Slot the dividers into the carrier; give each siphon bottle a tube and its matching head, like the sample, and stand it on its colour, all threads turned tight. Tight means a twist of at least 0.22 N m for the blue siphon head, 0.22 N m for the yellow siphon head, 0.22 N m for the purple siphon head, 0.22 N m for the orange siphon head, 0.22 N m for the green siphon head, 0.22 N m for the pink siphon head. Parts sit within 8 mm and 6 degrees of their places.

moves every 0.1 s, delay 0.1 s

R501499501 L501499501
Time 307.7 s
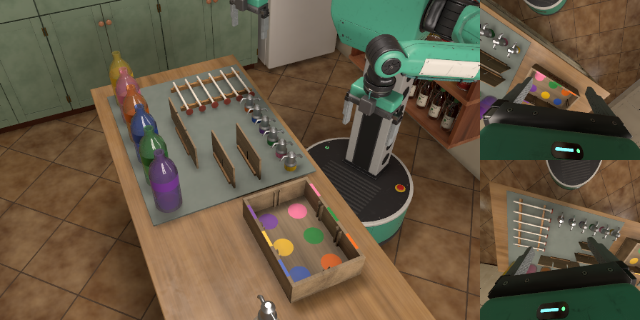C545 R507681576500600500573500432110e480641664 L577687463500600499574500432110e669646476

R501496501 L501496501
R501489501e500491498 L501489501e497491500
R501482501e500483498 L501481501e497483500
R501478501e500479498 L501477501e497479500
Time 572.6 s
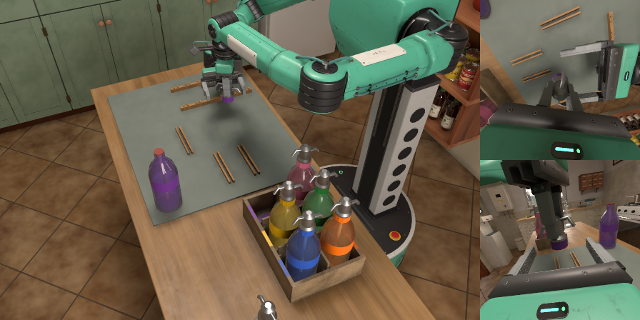C545 R488714539522500402402500478104e512713678 L490709537500600500512500599027e547651463

R469507474500509500500 L514489491500496500500
R467509455500511500500 L519492485500495500500
R467509452500511500500e484512456 L522495484500495500500
R468510452500511501500e485510454 L523495486500495500500
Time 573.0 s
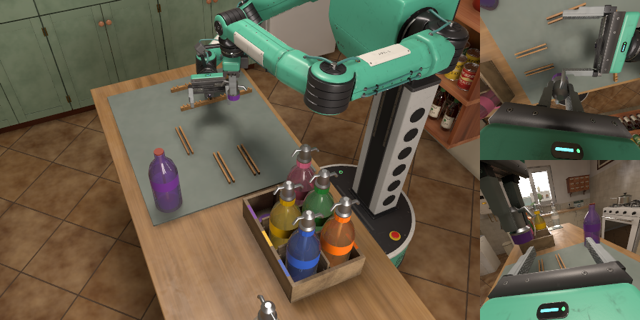C545 R477717531512500401401501488104e509716671 L494705534500600500507500600027e550649458

R470509453500511501500e487509452 L522494487500494500500
R474511451500510500500e490510449 L522494487500494500500
R477512450500510500500 L522495486500494500500
R480514448500509500500 L520496487500495500500
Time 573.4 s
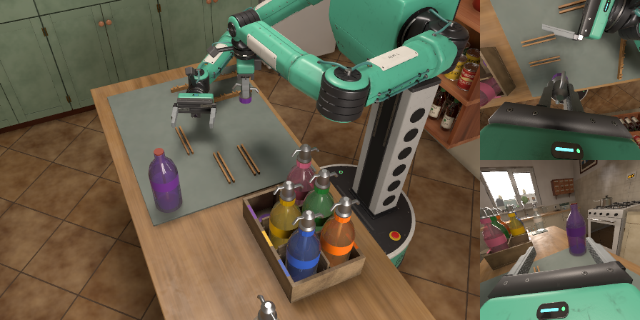C545 R462723508496499400400500504104e504720652 L504703527499600500498500600027e556647451

R481514449500509500500 L516496489500496500500
R482514449500509500500 L511497493
R483513453501509500500 L507498497500499499500
R488510463501507500500 L504498499
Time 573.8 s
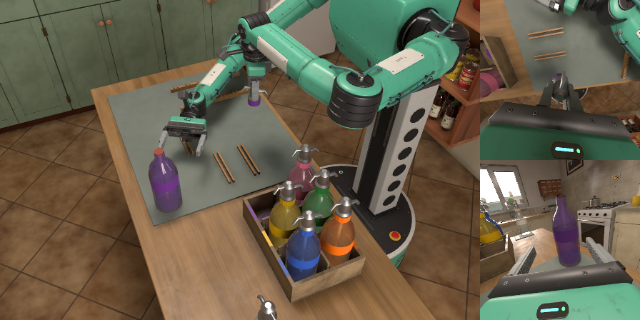C545 R454729487483499401401500517104e505725629 L510702523499600500493500600027e561647445

R492505477500504500500 L502498500500499500500
R497502489500502500500
R500500496
hold
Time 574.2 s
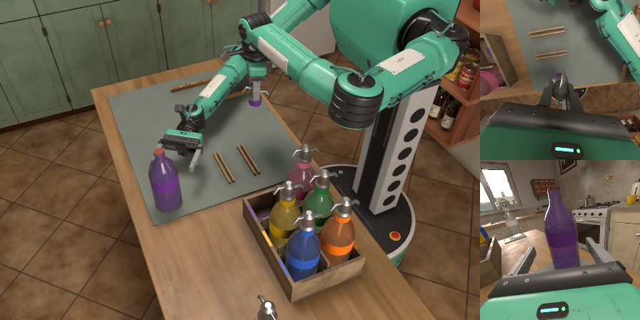C545 R450731478478500402402500522104e507726615 L510702522500600500492500600027e562646445

R501499500
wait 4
L501499501
R501498502 L501499502
hold
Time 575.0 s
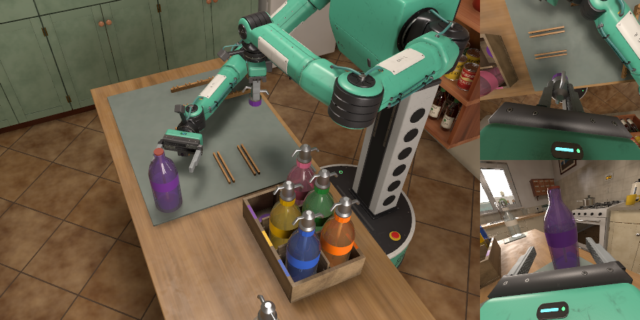C545 R450731478478500402402500522104e507726614 L510702523500600500492500600027e562646445

hold
hold
R500499496
R498499491
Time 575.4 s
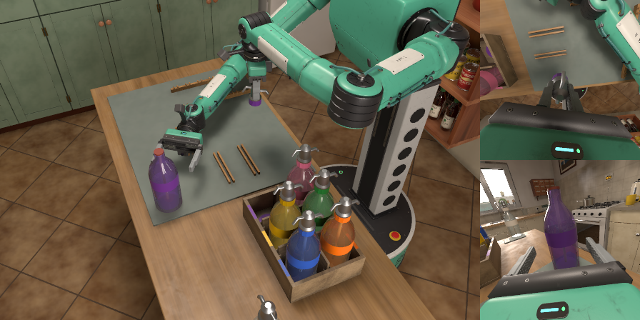C545 R450731478478500402402500522104e507726615 L510702523500600500492500600027e561646445

R496499483
R494500478
R494500474
R494500475
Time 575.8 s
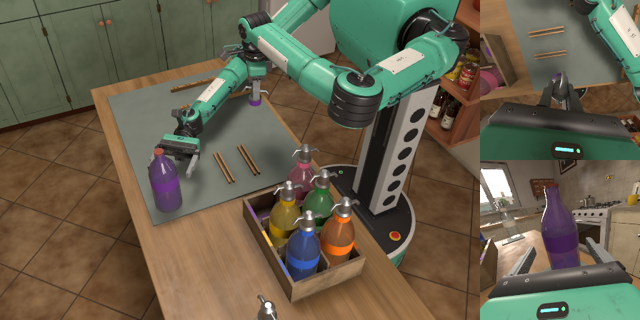C545 R448731471478500402402500522104e508725606 L510702523500600500492500600027e561646445

R496499481 L501499501
R497499489
R499500496
R501498499
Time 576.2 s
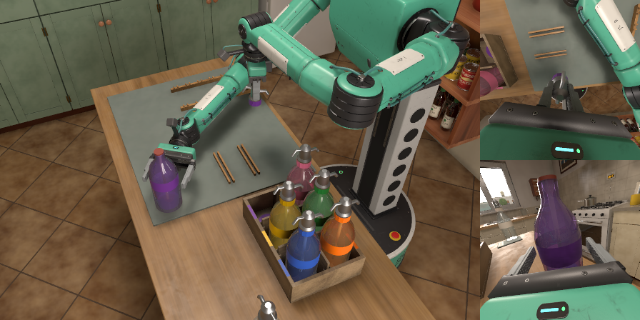C545 R446732463478500402402500522104e510722594 L510702523500600500492500600027e561646445

hold
hold
R500499502500501501460
R501499501500501501460
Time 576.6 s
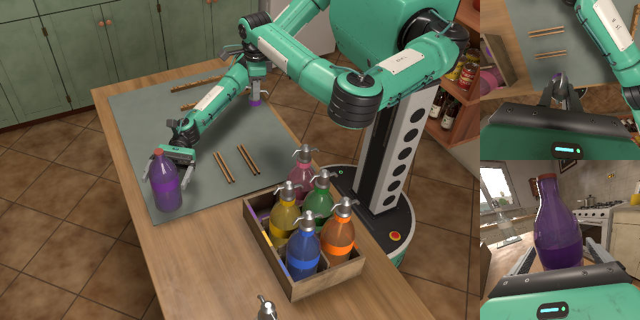C545 R446732462478500402402500522104e510722594 L510702523500600500492500600027e561646445

R501498501500500500460
R502498501500499500490
R502497501500500500490 L500498501
R503491501500500500490 L498495503499498500500
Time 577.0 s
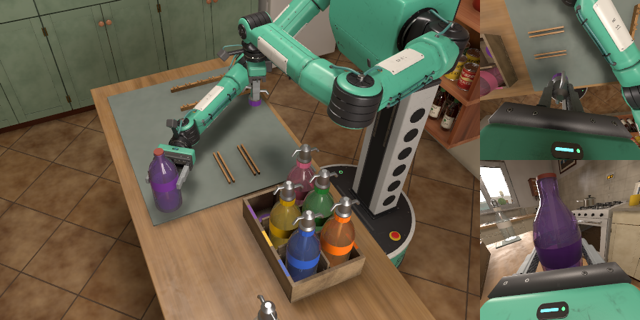C545 R445732462478500402402499522080e510722594 L510702523500600500492500600027e561646445

R507483503 L493491505498495499500
R517471508 L485484510496490499500
R529467515 L479478514494485498500
R539473526499497500500 L474473517493482498500
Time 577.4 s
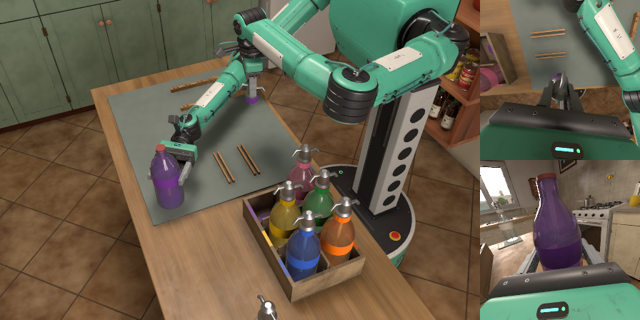C545 R449727463478500403403500522080e506721600 L506699524501600498484503599027e558644449

R542484537499492500500 L472472518493480498500
R536491549499486501500 L471472518493480497500
R527496559499480501500e501506555 L471472517492480497500
R520498565499478501500 L471476517493481498500e482481546
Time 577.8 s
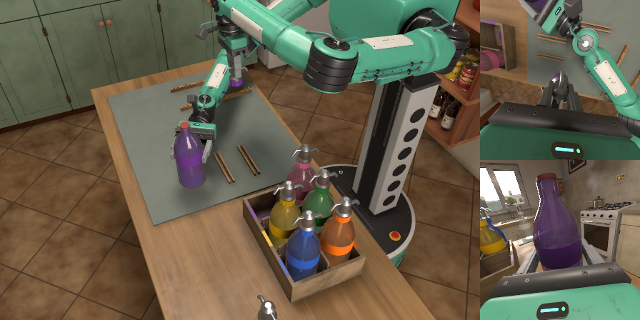C545 R463721475485500401401500515080e499718623 L496689530506599490461512591027e549635465

R519498567499477500500 L472482518494483499500e486477548
R520499566499477500500 L476489515496489499500e488487542
R519500567499477501500 L480495512497494500500
R518504563499478501500 L485503508499497500500
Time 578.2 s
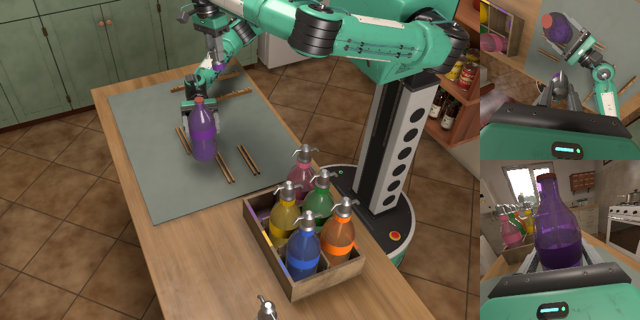C545 R473721506520500402402500480080e501718645 L482680539514597483438523575027e542627484

R515508555499481500500 L489510505
R510516535499487500500 L492522504
R505521517 L493530504
R503519505499498500500 L495526503
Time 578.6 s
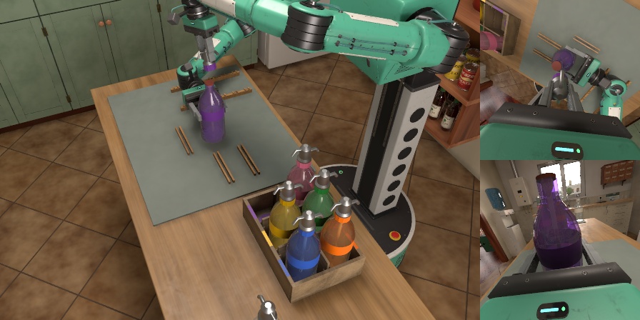C545 R479726528545500411411500455080e503717657 L476685542515597482436524573027e539631491

R501511501 L498517502
R501504500 L501507501
L502501500
hold
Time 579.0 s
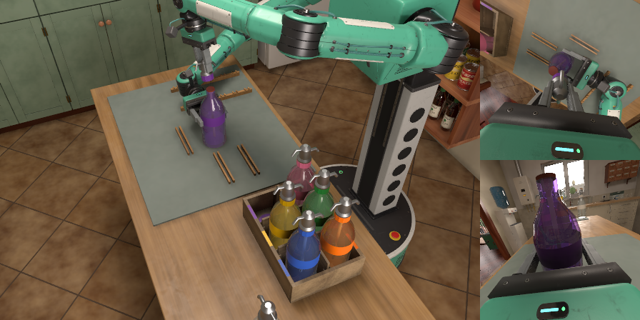C545 R479733530547500412412500453080e505720656 L474694543515597482437524574027e537636493

hold
hold
hold
R501498499
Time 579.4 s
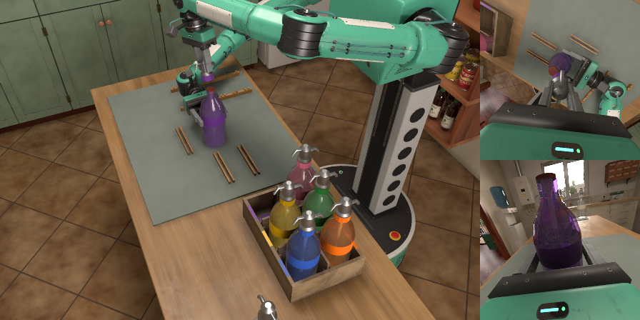C545 R479733530547500412412500453080e505720656 L474694543515597482437523574027e537636493

R502498498 L503498499
hold
hold
hold
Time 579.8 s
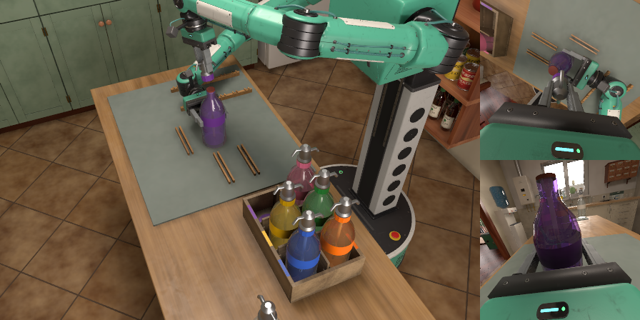C545 R479733529547500412412500453080e505720656 L474694543515597482437523574027e537636493

hold
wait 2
L504501494
L505504488
L506507484500500501500
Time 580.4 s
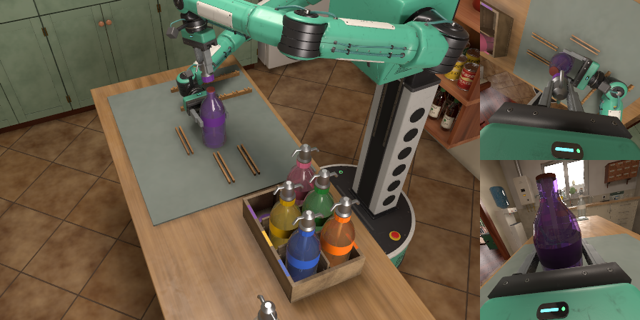C545 R479733529547499412412499453080e505720656 L474694542515597482437523574027e538636492

L506510485
L505509491
L503506497
L503503497
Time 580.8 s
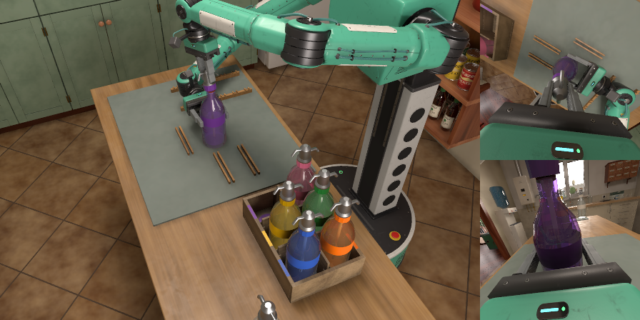C545 R479733529547500412412500453080e505720656 L476698537514597482436523574027e539637486

L505502496
L505502496501500501500
L504501497502500502500
R501498500 L504502497505500505500
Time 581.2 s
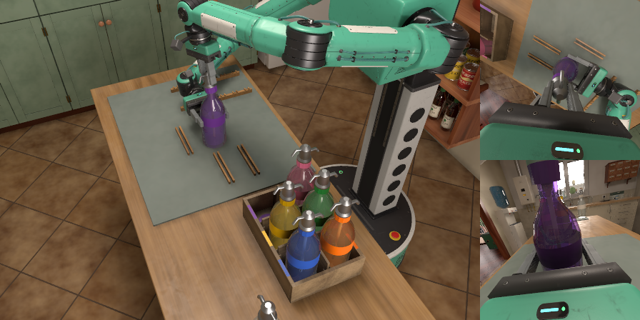C545 R479733529547500412412499453080e505720656 L476700536513598483436521574027e539638484

L504503497509501507500
L504503497511505508500
L504503497510513507500
L503503498507530504500
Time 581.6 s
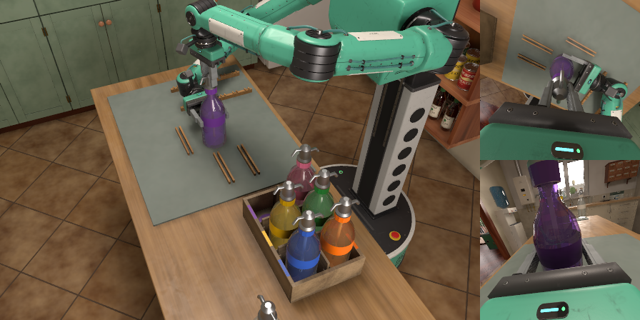C545 R479733529547500412412500453080e505720656 L477700535501600496439504579027e543638474

L503502499502546500500
L502502501500553500500
L502501501500552500500
L503499500500539500500
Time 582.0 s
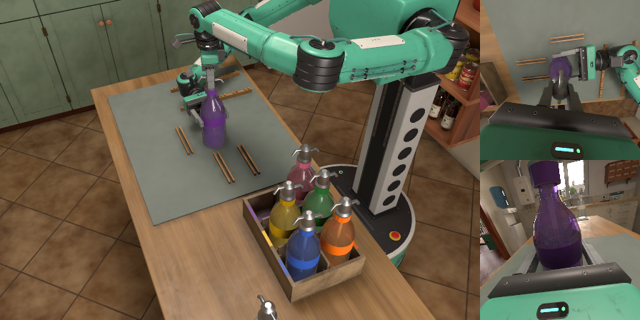C545 R479733529547499412412499453080e505720656 L477700535499600499499501600027e545642469

L502497499500523500500
L502496500500510499500
hold
hold
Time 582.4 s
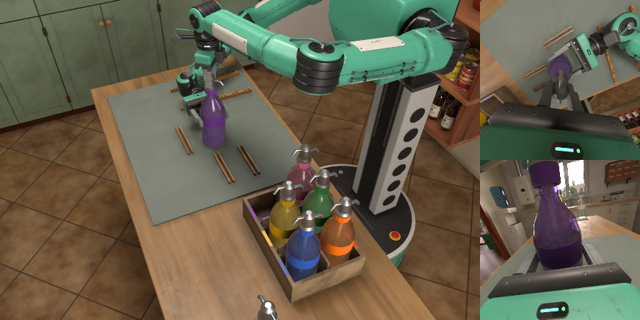C545 R479733529547500412412499453080e505720656 L477700535499600500528501596027e545643469

hold
L503498499500500500540
L503498499500500500540
L502499499500500499540
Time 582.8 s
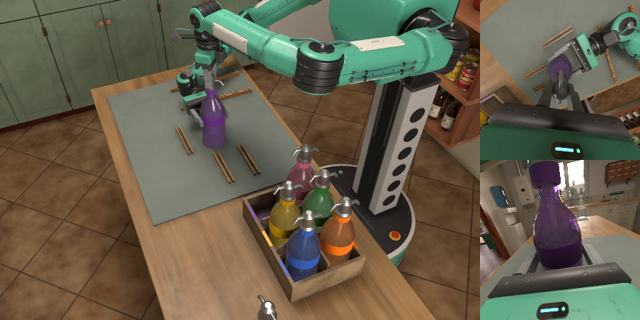C545 R479733529547500412412499453080e505720656 L477700535498600500528501596039e545643469

L502501500500500499540
L502502500500500500527
L504501496500499500500
L515499478500494500500
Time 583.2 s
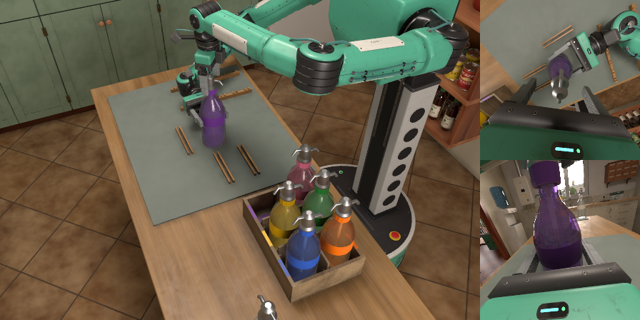C545 R479733529547499412412500453080e505720656 L477701535499600500528501596094e545643469

L524498460500488500500
L518498451500484500500
L503499456500484500500
L484500470500484500500e503500496
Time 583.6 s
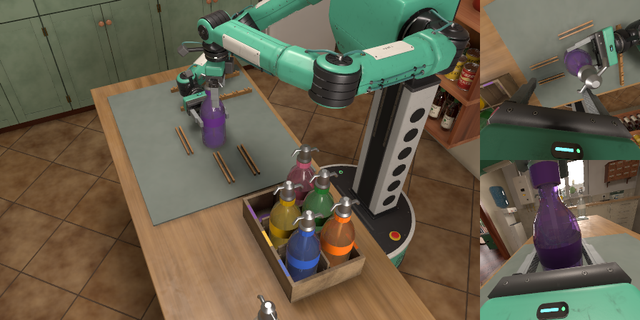C545 R479733529547500412412500453080e505720656 L483700519499600500511500599095e552643457

L472500485500484500500
L470499507500484500500
L477499525500484500500
L495499538500484501500
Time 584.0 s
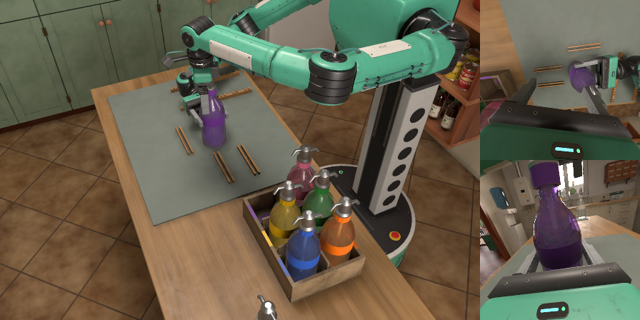C545 R479733529547499412412500453080e505720656 L472701516500600500487500599094e550643460

L514499541500484501500
L533499532500484501500
L545499517500485500500
L547500496500485500500
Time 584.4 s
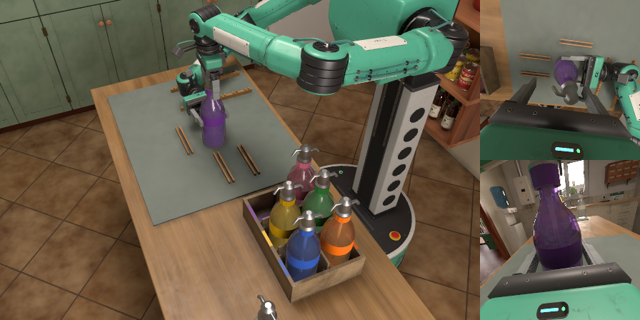C545 R479733530547500412412499453079e505720656 L480701531499600500464500593094e547641466

L540500479500484500500
L522500467501484500500
L504500464501484499500
L484500473500484499500
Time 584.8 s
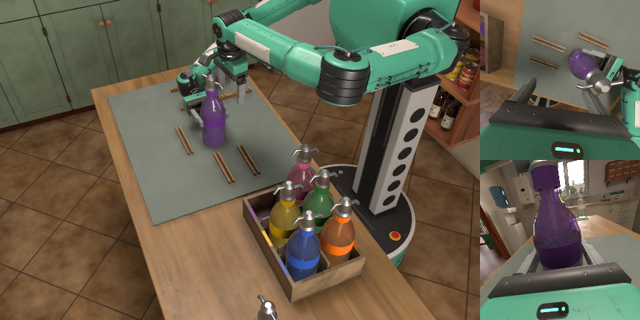C545 R479733529547500412412500453079e505720656 L492701521498600500443499582095e555639454

L471499488500484499500
L468499511500484500500
L473500529499484501500
L491500541499485501500
